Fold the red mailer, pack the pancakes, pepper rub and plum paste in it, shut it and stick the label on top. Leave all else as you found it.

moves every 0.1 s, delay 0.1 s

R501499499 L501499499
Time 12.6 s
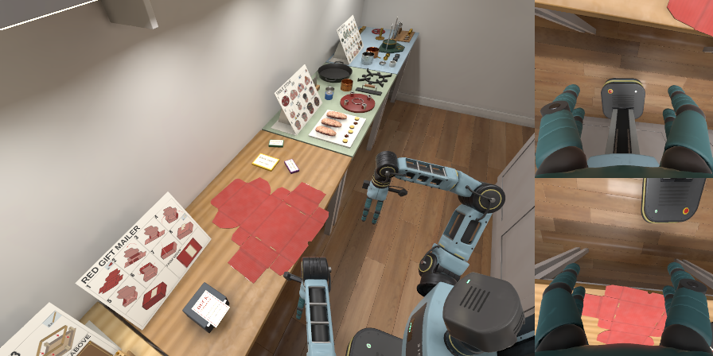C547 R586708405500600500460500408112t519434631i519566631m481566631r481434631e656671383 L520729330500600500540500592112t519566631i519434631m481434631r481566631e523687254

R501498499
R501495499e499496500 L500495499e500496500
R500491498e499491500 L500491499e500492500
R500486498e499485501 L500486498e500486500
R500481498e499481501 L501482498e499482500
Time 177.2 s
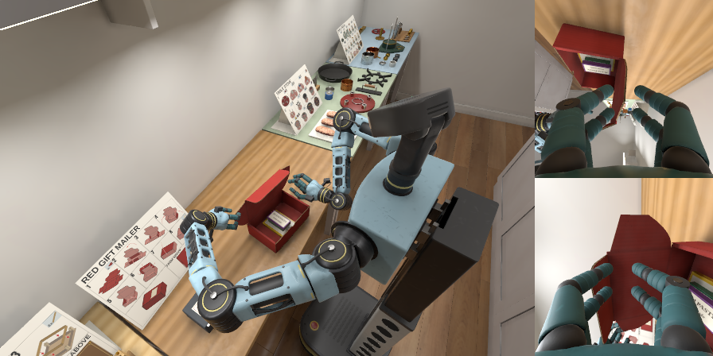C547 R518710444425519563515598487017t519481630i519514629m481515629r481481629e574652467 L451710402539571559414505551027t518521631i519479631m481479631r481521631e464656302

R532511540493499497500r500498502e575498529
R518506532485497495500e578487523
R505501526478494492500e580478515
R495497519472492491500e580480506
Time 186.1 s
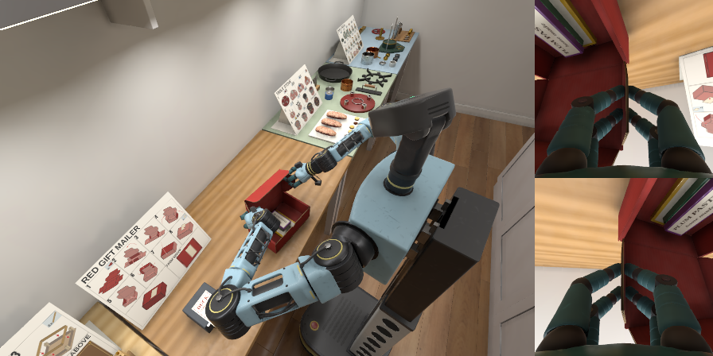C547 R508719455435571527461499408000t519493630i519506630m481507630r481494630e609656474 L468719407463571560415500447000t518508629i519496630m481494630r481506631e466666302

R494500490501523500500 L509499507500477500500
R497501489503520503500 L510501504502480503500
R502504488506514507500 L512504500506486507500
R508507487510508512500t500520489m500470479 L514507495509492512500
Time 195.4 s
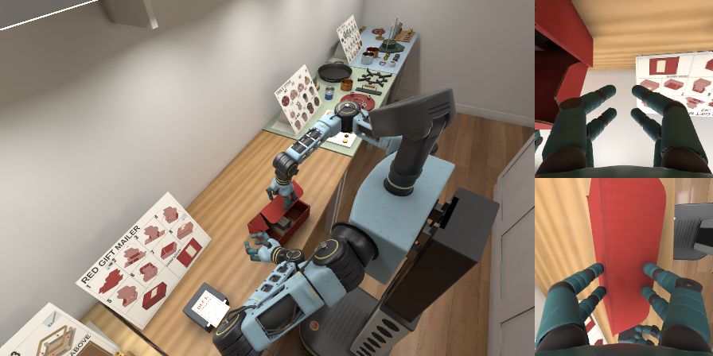C547 R499713422492599507575511435051t519466631i519533631m481533631r481466631e565644461 L471722378432544559435500424020t519518631i519482631m481482631r481518631e473666287

R501521502495500495500t500501500
R505520498501500501500
R510520494508500508500i500499501m500498500r500501501e500501500
R513520491512500513500i500498501
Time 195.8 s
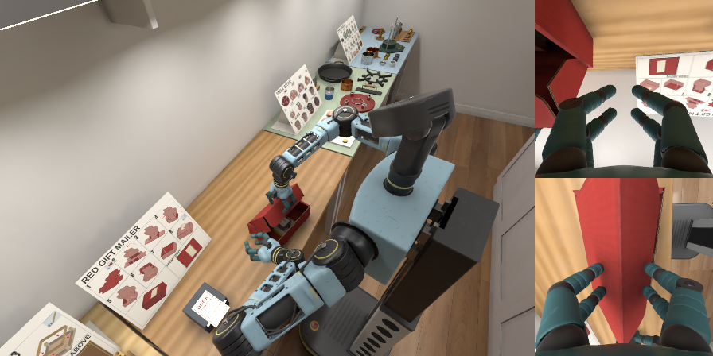C547 R499720421493600507575509435052t519466631i519535631m481535632r481466631e564648461 L470722378432544559435500424020t519518631i519482631m481482631r481518631e473666287

R514520490514500516500i500498500r500502500
R514521490514500517500t500505500i500493499m500492499r500507499
R512522491513500517500t500506499i500491498m500490498r500510498
R511523492513500516500
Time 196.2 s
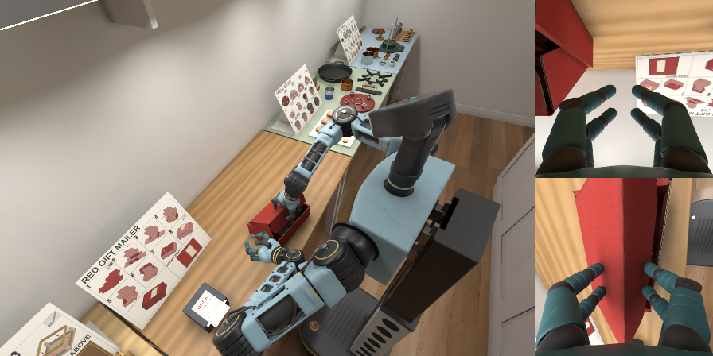C547 R503727418474594523571535438049t519467631i519532631m481533631r481467631e563648460 L470722378432544559435500424020t519518631i519482631m481482631r481518631e473666287

R510523493513500516500i500494499m500494499r500507499
R509519494511500513500t500502500i500498500m500498500r500504500
R506512496507500508500t500501500i500500501m500499500r500502500
Rt500500501i500501500m500501500r500501500
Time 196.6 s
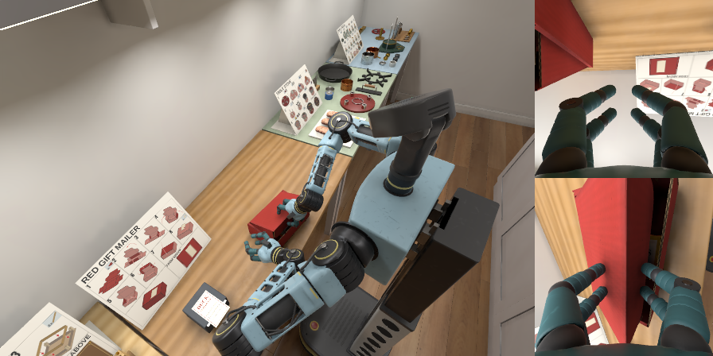C547 R505734416460585535564553445047t519468631i519531631m481531631r481468631e560653457 L470722378432544559435500424020t519518631i519482631m481482631r481518631e473666287

Ri500501500m500501500
R502500500i500501500m500501500r500501500
Rt500501500i500501500r500501500
hold
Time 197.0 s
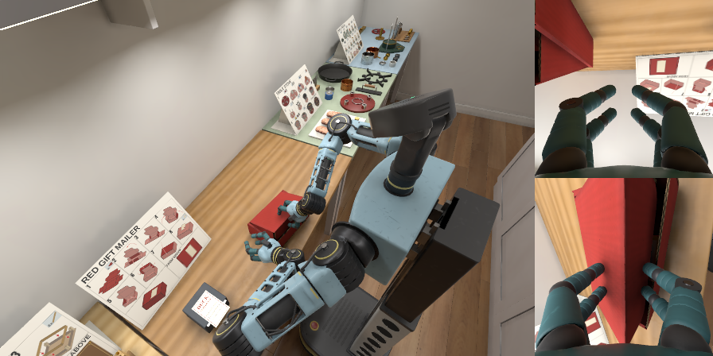C547 R505734416460584536563554445050t518467632i519533631m481533631r481467631e560653456 L470722378432544559435500424020t519518631i519482631m481482631r481518631e473666287

Rt500500499r500501500
R501500500499500499500
R502499499494500494500
R503499498489500488500t500502500i500499500r500502500
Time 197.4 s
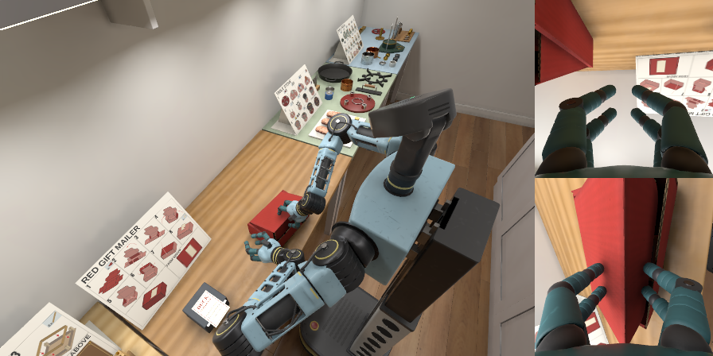C547 R506734416461586534565552444051t519466631i519533631m481534631r481466631e561653457 L470722378432544559435500424020t519518631i519482631m481482631r481518631e473666287

R504500497486500484500t500504500i500496500m500495500r500506499
R505502497485500483500t500507499i500492499m500491499r500511498
R505505496484500483500i500492499
R505507497484500483500t500507499i500492499m500492499r500510499
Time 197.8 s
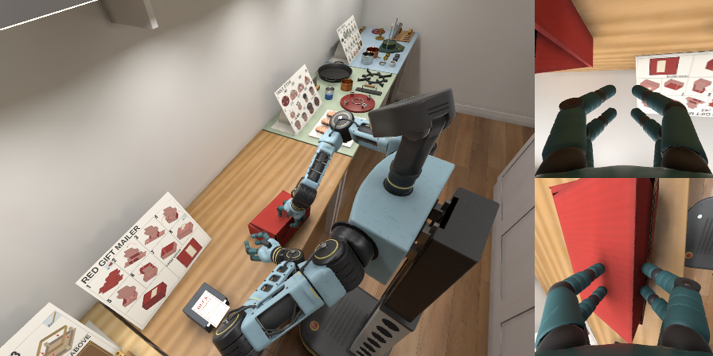C547 R507735415479596519572528437044t519469630i519529630m481530631r481469630e563652459 L470722378432544559435500424020t519518631i519482631m481482631r481518631e473666287

R505512497484500482500t500505500i500495500m500495499r500507500
R504515498485500483500t500504500m500496499
R503513498m500498500
R502505500495500495500t500496500i500504500m500504500r500497500
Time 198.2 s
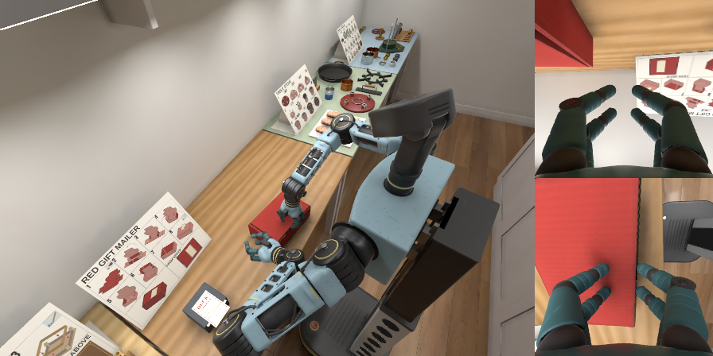C547 R508739413499600501575502434034t519474630i519525630m481525630r481474630e564656459 L470722378432544559435500424020t519518631i519482631m481482631r481518631e473666286

R502487500t500493501i500508501m500508501r500492501
R501470500t500493501i500508501m500508501r500490501e502483505
R501458500r500494501e502477506
R501459500i500503500r500498500e502479505
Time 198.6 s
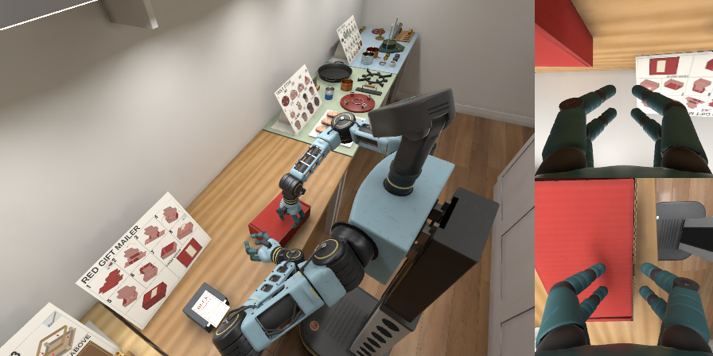C547 R509731413499600500575500434048t519467631i519532631m481532631r481466631e564652460 L470722378432544559435500424020t519518631i519482631m481482631r481518631e473666287

R501472500e501485503
Re499493500
R501496500
hold
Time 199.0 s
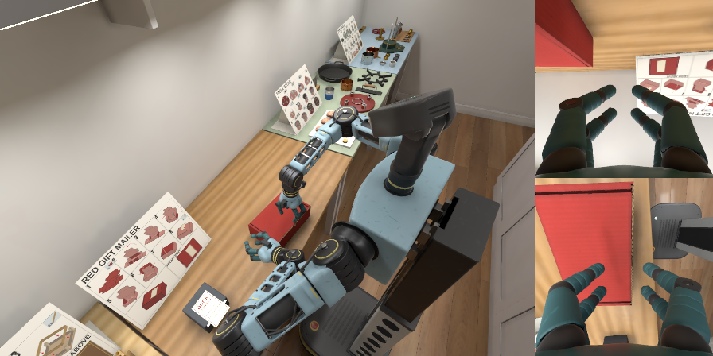C547 R508724413500600500575500434050t519467631i519533631m481532631r481467631e565648461 L470722378432544559435500424020t519518631i519482631m481482631r481518631e473666287

hold
hold
hold
R502500501
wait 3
R509497518501504501500t500507500i500493500m500493500r500507500 L497502482491506505500t500502500i500498500m500498500r500502500
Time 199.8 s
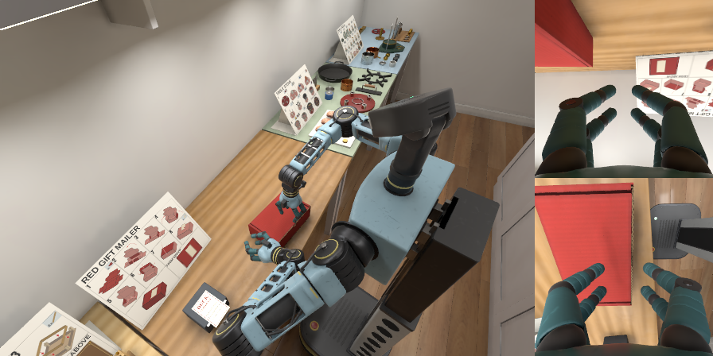C547 R509724413500600500575500434050t519467631i519533631m481532631r481467631e565648461 L470722378432544559435500424020t519518631i519482631m481482631r481518631e473666287

R515494536501507502500t500512500i500488500m500488500r500512500 L492504465482512509500
R521491550502509503500t500512500i500488500m500488500r500512500 L488506452474517513500
R522491553502510503500t500513500i500488500m500488500r500512500 L488507449472518514500
R522491554502510503500t500504499i500495499m500495499r500506499 L488507449472518514500
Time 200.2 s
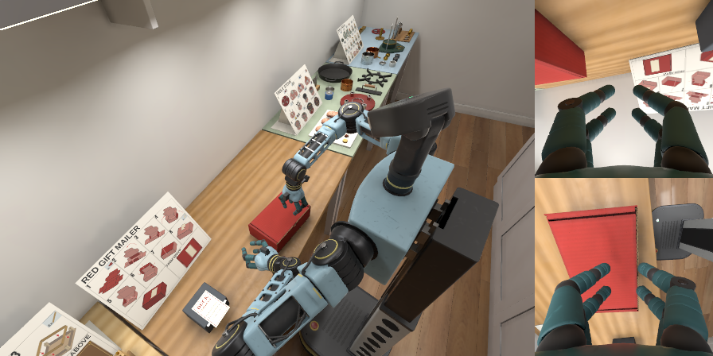C547 R513722425497600502570503429029t519478631i519523631m481522631r481477631e577646469 L467724367435549558426478437023t519520631i519480631m481480631r481520631e478655273

R522492554502510502500t500512495i500481493m500481493r500519493 L487507449473517514500
R521492554502510502500t500504499i500495499m500495499r500505499e542491514 L486507450473517514500e519478481
R520492550502510502500t500512496i500483493m500483493r500517493 L487507450473517514500e528469477
R515494535502507502500t500497503i500504503m500505503r500496503 L487507449472518514500e529469479
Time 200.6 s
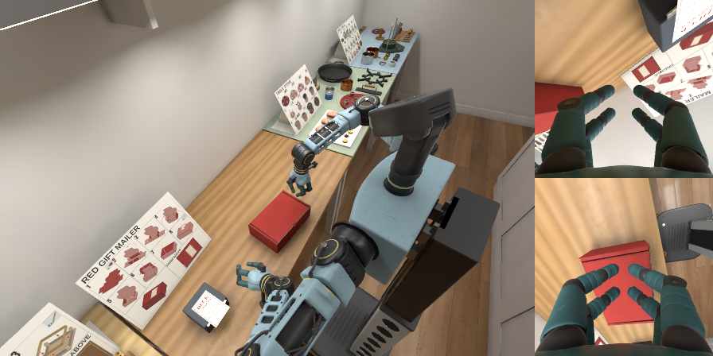C547 R520720444494600504560507421007t519488629i519511628m481510628r481489628e592644474 L462727349438556554422447466024t519520631i519480631m481480631r481520631e487642263

Rt500503499i500493498m500493498r500507498 L487506449472518513500
Rt500494503i500508504m500508504r500492504 L487507449472517514500
L486507449473517514500
R500500500 L487508449473517514500
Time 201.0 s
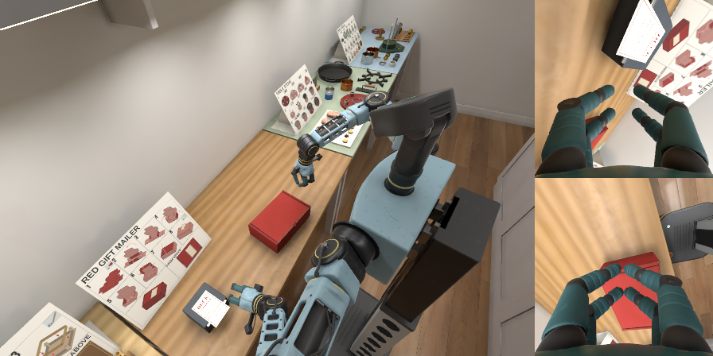C547 R523719451493600506557509418005t519488630i519509629m481509629r481490629e596643475 L458729331439563548429429503024t519520631i519480631m481480631r481520631e496633259

L488507452474516513500
L493504467481511509500
L497501483
hold
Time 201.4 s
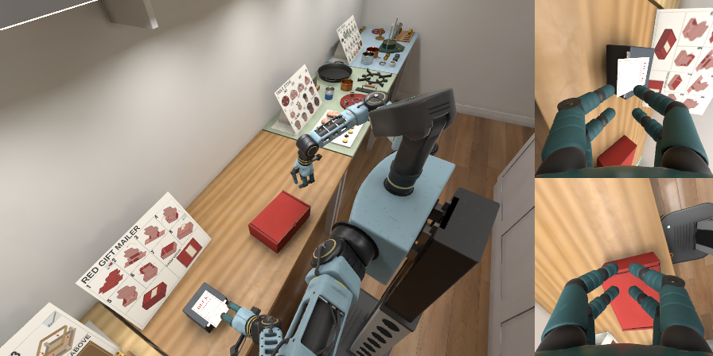C547 R523719451493600506557509418013t519485631i519514631m481514631r481485631e596643475 L453732317438567540443426535024t519520631i519480631m481480631r481520631e499628258

hold
L501500500500500500500
hold
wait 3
L501499501
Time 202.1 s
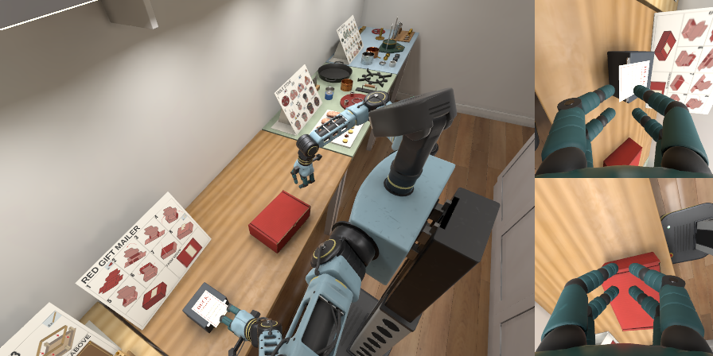C547 R523719451493600506557509418013t519485631i519514631m481514631r481485631e596643475 L453732316438567540443426536024t519520631i519480631m481480631r481520631e498628258

hold
hold
L502499500
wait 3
L500508500505500508500
L499517500509500515500
L498523501513500521500
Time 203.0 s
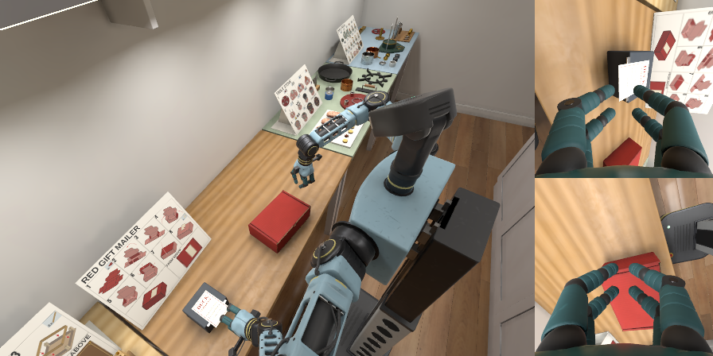C547 R523719451493600506557509418013t518485631i519514631m481514631r481485631e596643475 L453733316435563541447423534024t519520631i519480631m481480631r481520631e496633259

L498524501514501521500
L497522503513501520500
R501500500 L495519505511501517500
L491512508508500513500
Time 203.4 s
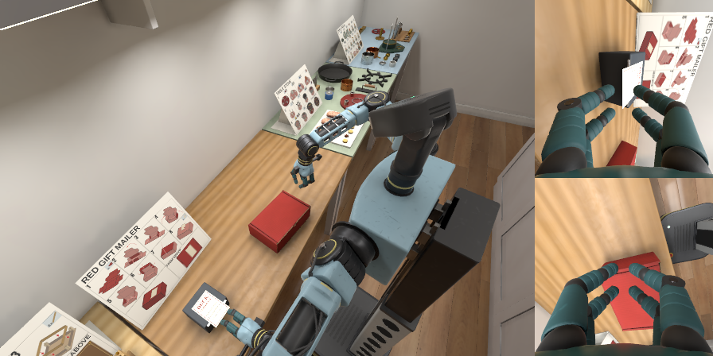C547 R523719451493600506557509418013t518485631i519514631m481515631r481485631e596643475 L451741317423538551468408520024t519520631i519480631m481480631r481520631e484650266

L487506510
L484502511502499505500
L484501510501499503500
L489501507
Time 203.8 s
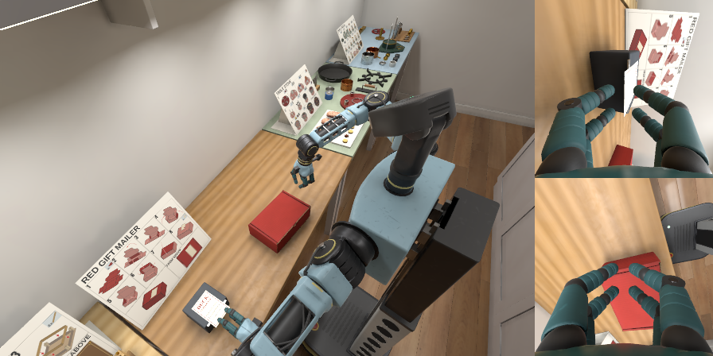C547 R523719451493600506557509418013t518485631i519514631m481515631r481485631e596643475 L446743320420527553477404515024t519520631i519480631m481480631r481520631e481656271

L495500504501500501500
hold
hold
hold
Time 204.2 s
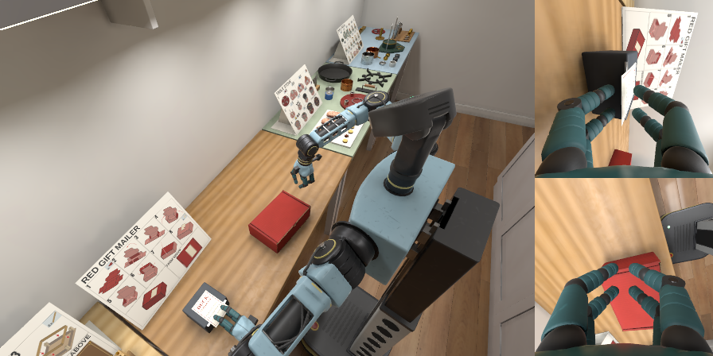C547 R523719451493600506557509418013t518485631i519514631m481515631r481485631e596643475 L444743322419525553478403514024t519520631i519480631m481480631r481520631e481656271

L511498493499500499500
L520497487497500497500
L525493484495500493500
L522488486493500490500
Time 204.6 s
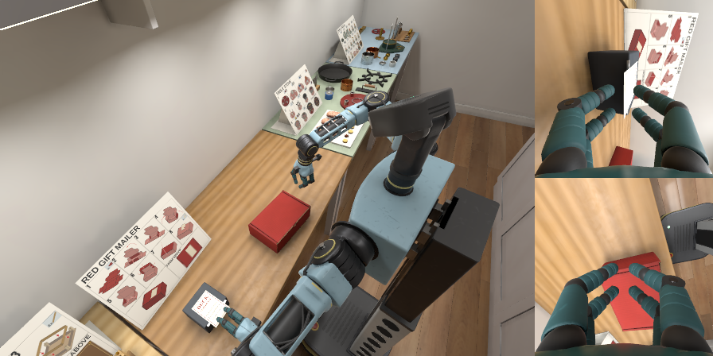C547 R523719451493600506557509418013t518485631i519514631m481515631r481485631e596643475 L449743319420530552475405516024t519520631i519480631m481480631r481520631e482654269

L514482491490500484500
L507476495487500480500
L502472498486500477500
L502472500486500478500
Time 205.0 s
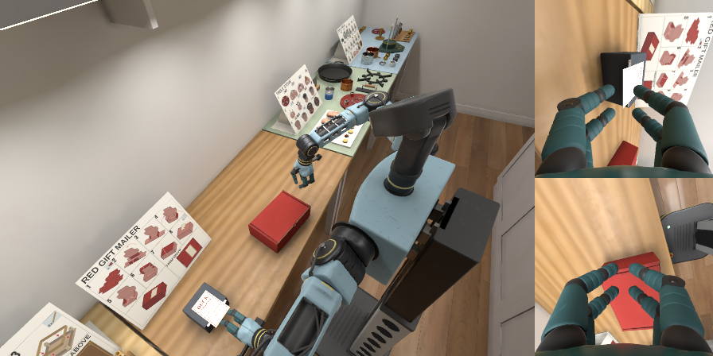C547 R523719451493600506557509418013t518485631i519514631m481515631r481485631e595643475 L452736316429554545455416529024t519520631i519480631m481480631r481520631e493637260

L503479502491501484500
hold
hold
hold
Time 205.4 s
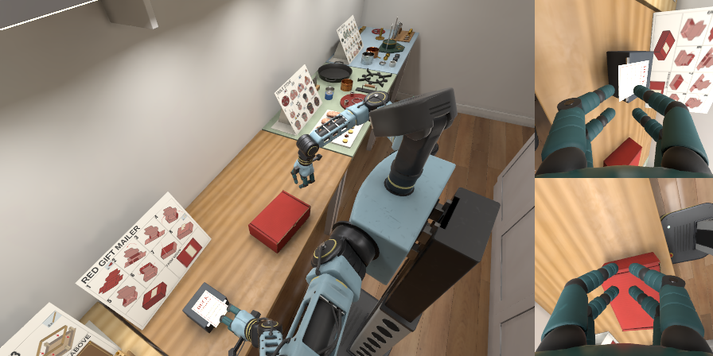C547 R523719451493600506557509418013t518485631i519514631m481515631r481485631e595643475 L453732316438567541444426536024t519520631i519480631m481480631r481520631e499628258

hold
L500508500504500507500
L499516500509500515500
L499523501513500520500
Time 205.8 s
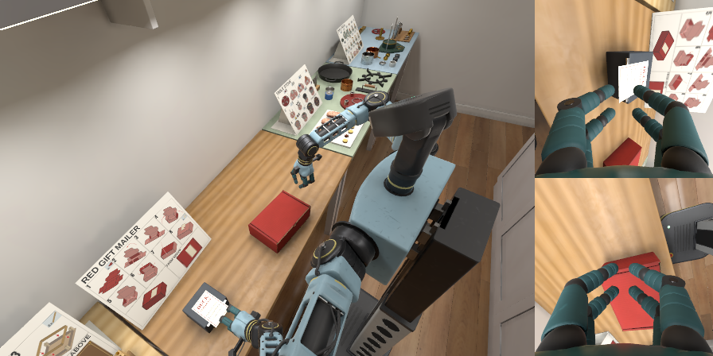C547 R523719451493600506557509418013t518485631i519514631m481515631r481485631e595643475 L453734316433561543449420533024t519520631i519480631m481480631r481520631e496632258

L499524502514500521500
L498522504513501520500
L496519505511500517500
L491512508508500513500
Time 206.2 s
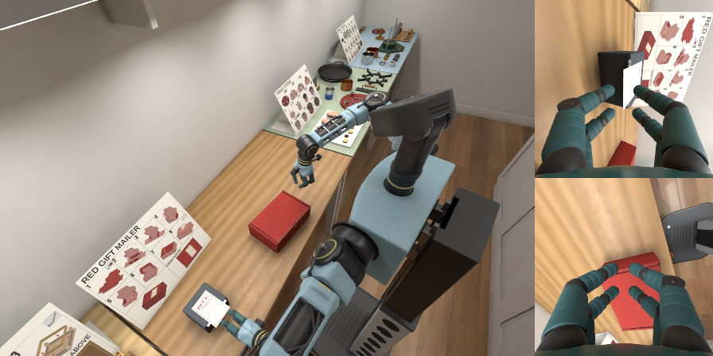C547 R523719451493600506557509418013t518485631i519514631m481515631r481485631e595643475 L451741317422535552470406519024t519520631i519480631m481480631r481520631e484650266

L487506510505499508500
L484503511502499505500
L484501511501499503500
L489501508
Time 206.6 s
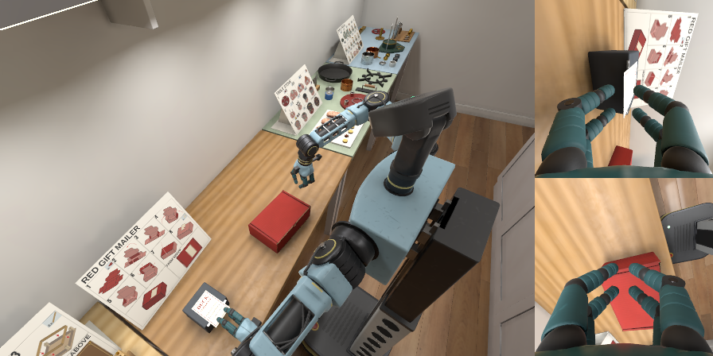C547 R523719451493600506557509418013t519485631i519514631m481515631r481485631e596643475 L446743320419527553477404514024t519520631i519480631m481480631r481520631e481655270

L495500504
hold
hold
hold
Lt500496500i500505500m500505500r500495500
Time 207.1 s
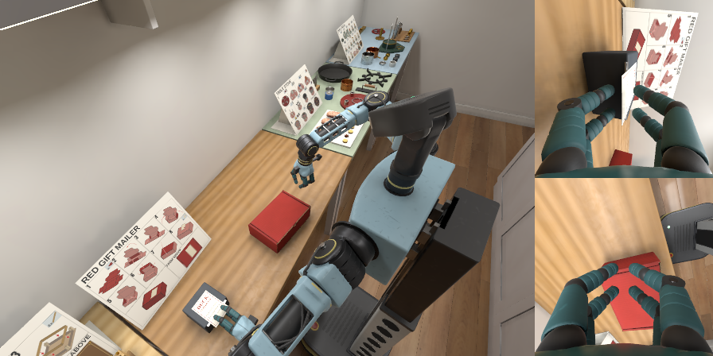C547 R523719451493600506557509418013t519485631i519514631m481515631r481485631e596643475 L444743322419526553478403514024t519520631i519480631m481480631r481520631e480656271

hold
Lt500496500r500495500
Lt500496500i500505500m500505500r500495500
Lt500496500i500505500m500505500r500495500
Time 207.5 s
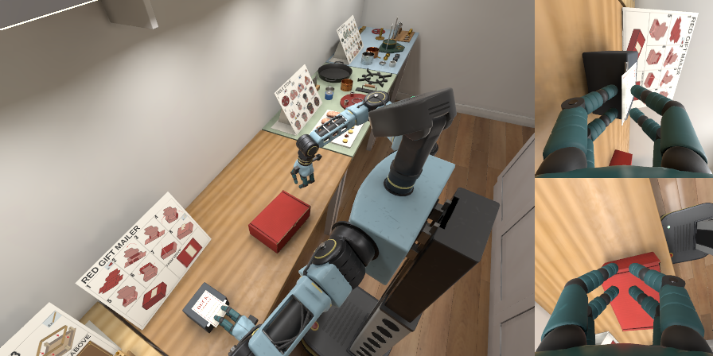C547 R523719451493600506557509418013t519485631i519514631m481515631r481485631e596643475 L444743322419526553478403514014t519515631i519485631m481485631r481515631e480656271

Lt500496500i500505500r500495500
Lt500496500i500505500m500505500r500495500
Lt500496500i500505500m500505500r500495500
Lt500496500i500505500r500495500
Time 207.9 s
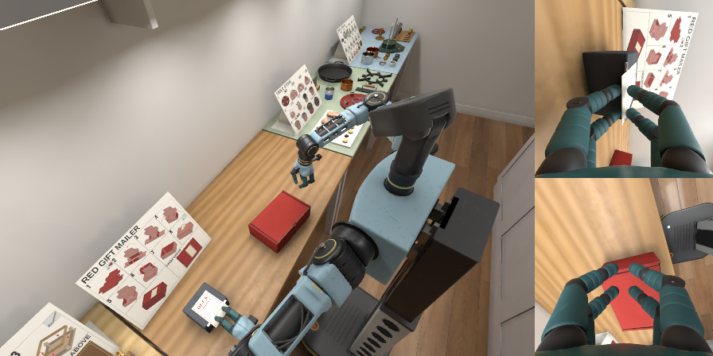C547 R523719451493600506557509418013t518485631i519514631m481515631r481485631e596643475 L444743322419526553478403514004t519511631i519491631m481490631r481509631e480656271

Lt500496500i500505500m500505500r500495500
Lt500496500i500504500m500504500
Lt500499500i500502499m500501499r500498499
Lt500496498i500507496m500507496r500492496
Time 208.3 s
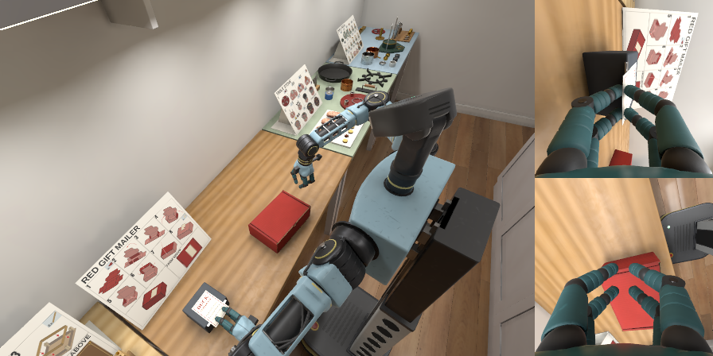C547 R523719451493600506557509418013t519485631i519514631m481515631r481485631e595643475 L444743322419526553478403514000t519508631i519493632m481493632r481507632e481656271

Lt500493496i500513493m500513493r500486492
Lt500491495i500516492m500516492r500483491
hold
L502496499m500514493
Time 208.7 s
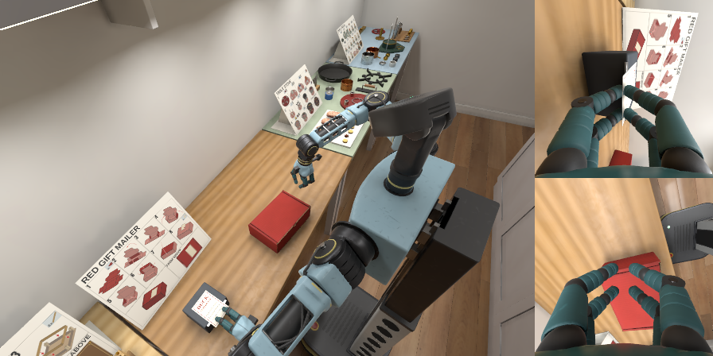C547 R523719451493600506557509418013t519485631i519514631m481515631r481485631e595643475 L444743322419526553478403514000t519506630i519495630m481494630r481506631e480656271

L504489498
L508481495
L514472491
L517465490
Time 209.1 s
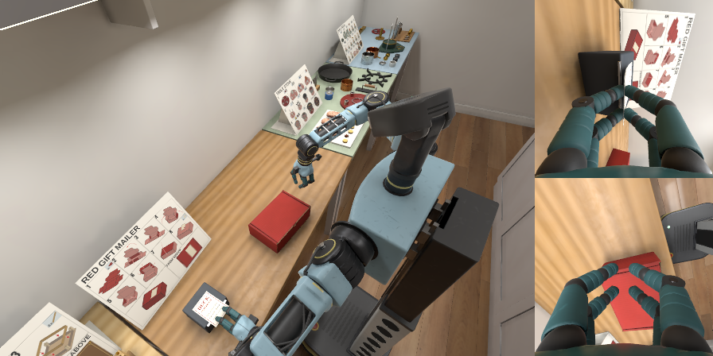C547 R523719451493600506557509418013t518485631i519514631m481515631r481485631e596643475 L446738321419527552478404514000t519507630i519495630m481494630r481506631e483651268

L517459491
L518463504500501500500
L523474524500502500500
L528487543500503500500
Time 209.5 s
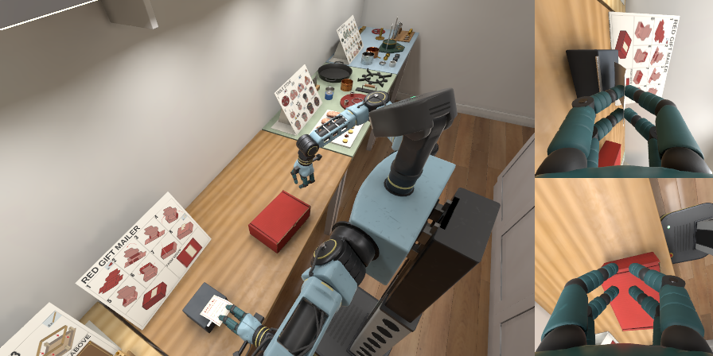C547 R523719451493600506557509418013t518485631i519514631m481515631r481485631e595643475 L452726321419527553477404515000t519507630i519495630m481494630r481506631e490641262

L532495554500503500500
L533498557500503500500
L534499557500502499500
L534499557500502499500
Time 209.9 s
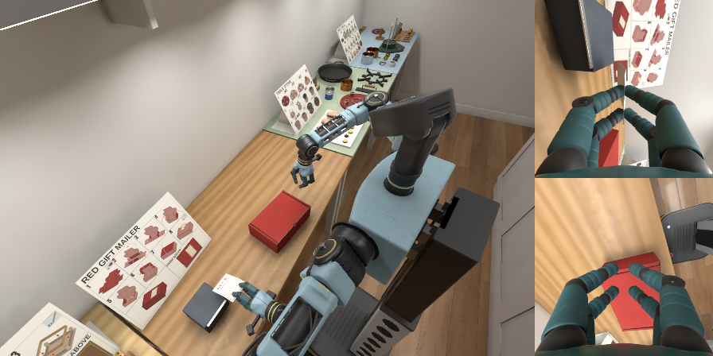C547 R523719451493600506557509418013t518485631i519514631m481515631r481485631e595643475 L462725338421528555477404516000t519507630i519495630m481494630r481506631e485648265

L534499557499503499500
L534499557499503499500
L534498558499503499500
L534499557
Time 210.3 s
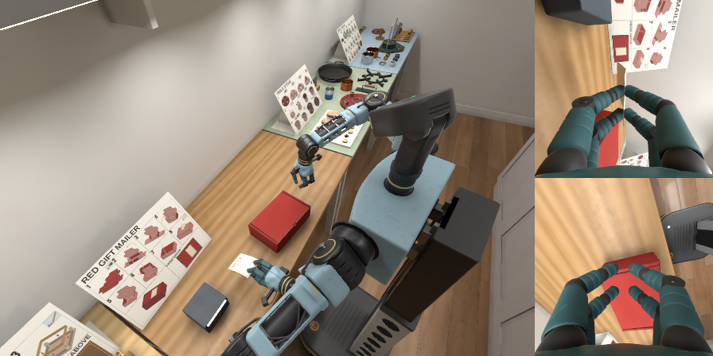C547 R523719451493600506557509418013t518485631i519514631m481515631r481485631e595643475 L475725360423529556476404518000t519507630i519495630m481494630r481506631e477667281

L534499557499502499500
L534499557499502499500e498542556
L534499557499503498500e503538558
L534499557e508534558
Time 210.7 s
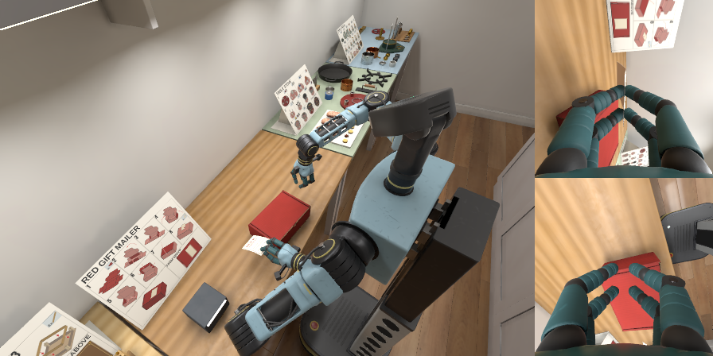C547 R523719451493600506557509418013t518485631i519514631m481515631r481485631e596643475 L487725381424531558476405519000t519507630i519495630m481494630r481506631e476682300

L534499557500503499500e514531557
L534498557500503499500e518527556
L534498557e521523554
L534498556499503498500e524519553
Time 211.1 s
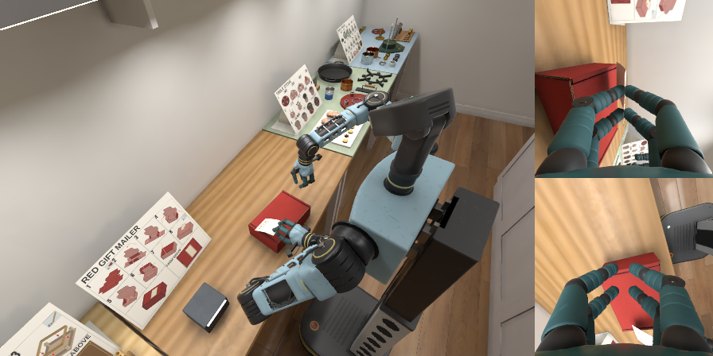C547 R523719451493600506557509418013t519485631i519514631m481515631r481485631e596643475 L498725401426532559475405520000t519507630i519495630m481494630r481506631e482693320

L534499556e527515551
L528500545499502498500
L517499527
hold
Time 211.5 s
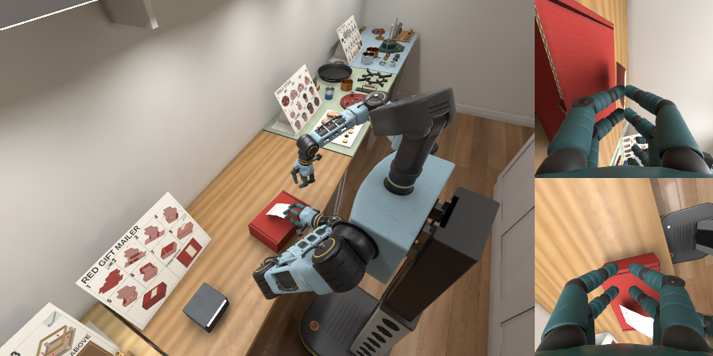C547 R523719451493600506557509418013t518485631i519514631m481515631r481485631e596643475 L508724417427534560474406522000t519507630i519495630m481494630r481506631e489697333

hold
hold
hold
hold
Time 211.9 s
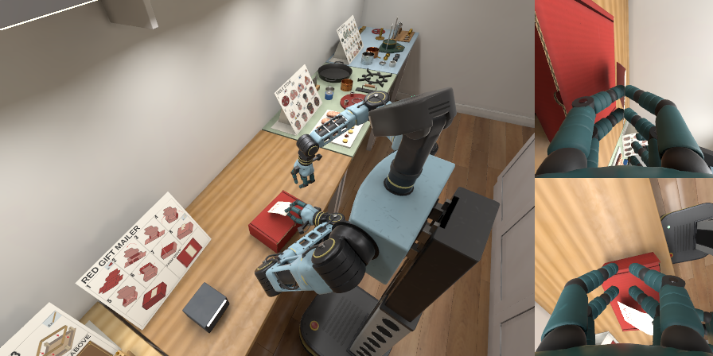C547 R523719451493600506557509418013t519485631i519514631m481515631r481485631e596643475 L509724418428534560474406522000t519507630i519495630m481494630r481506631e491697335

L500500499
L500500498
L499500498
hold
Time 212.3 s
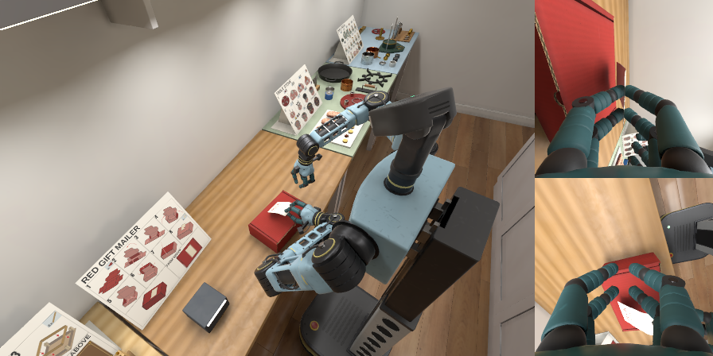C547 R523719451493600506557509418013t518485631i519514631m481515631r481485631e596643475 L508725418428534561474406522000t519507630i519495630m481494630r481506631e490697335

hold
hold
R481505487499496499500t500505500i500496500m500495500r500505500 L497507501498500498500
R462511476499491497500 L493514503497500496500
R447515466498488496500t500505500i500496500m500495500r500505500 L492518503496500495500
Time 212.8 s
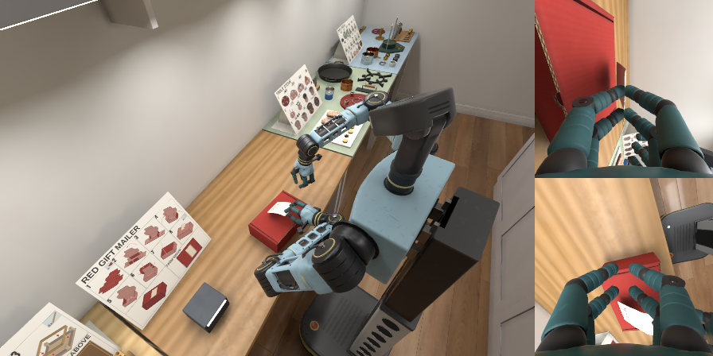C547 R520720449494600505559508419010t518487631i519513631m481513631r481486631e589644473 L508726418428536560473407523000t519507630i519495630m481494630r481506631e490697335

R443516464498487496500t500505500i500496500m500495500r500505500 L493517501496500495500
R443515463498487497500t500505500i500496500m500495500r500505500e440514467 L498515498497500496500
R447516465498487498500t500505500i500496500m500495500r500505500e445514463 L502513498497500497500
R459520471498490499500i500496500m500496500r500504500e457515466 L503509498
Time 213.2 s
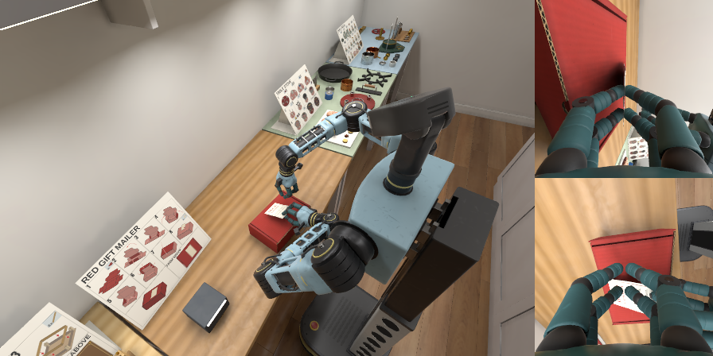C547 R501725438499600502571502429000t518493631i519509631m481507631r481492631e567649463 L506732419430542558468409527000t519507630i519495630m481494630r481506631e491697334

R472525480499493500500i500499499m500498499r500502499
R486529489t500509496i500488495m500487494r500513494 L501501499
R495529495500498501500t500505498i500494498m500493497r500507497
R501525498
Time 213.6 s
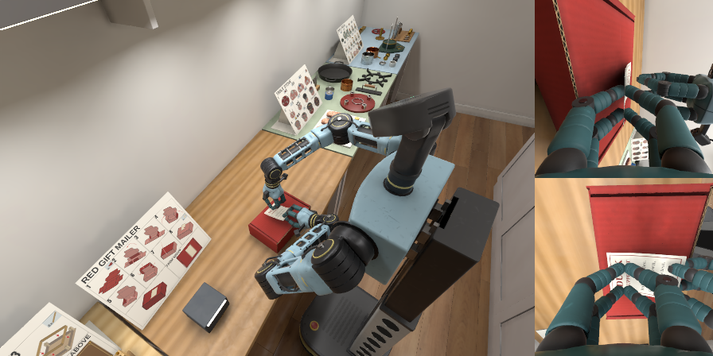C547 R491734431501600500576499435000t518496631i519508631m481506631r481494631e559655455 L506734419431544558467410528000t519507630i519495630m481494630r481506631e491698334

R502518499
R502510500i500495498m500495498r500505498
Rt500503498
Rt500512493i500481489m500481489r500518489
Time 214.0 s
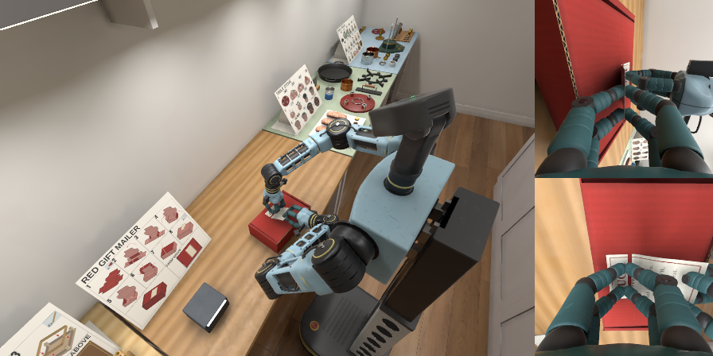C547 R491739431500600500577500436000t519496631i519508631m481506631r481494631e559657454 L506734418431543558467410528000t519507630i519495630m481495630r481506631e491698334

Rt500521486i500468478m500468477r500531478
Rt500526482i500462470m500462469r500538470
Rt500525483i500463471m500463470r500537471 Lt500494497i500510495m500510495r500488494
Rm500463471 Lt500498499i500504498m500503498r500496498
